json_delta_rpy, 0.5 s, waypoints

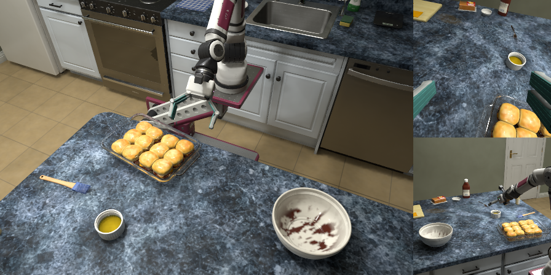R 353 -583 278, 8 -81 -58, -98 -17 10, 120. Camera 739 -1241 968, -32 63 -70, 90 44 -1

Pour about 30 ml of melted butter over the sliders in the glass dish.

{"arm": {"position": {"x": -60.8, "y": -83.2, "z": -42.9}, "rotation": {"roll": 4.9, "pitch": -1.5, "yaw": -6.5}}}
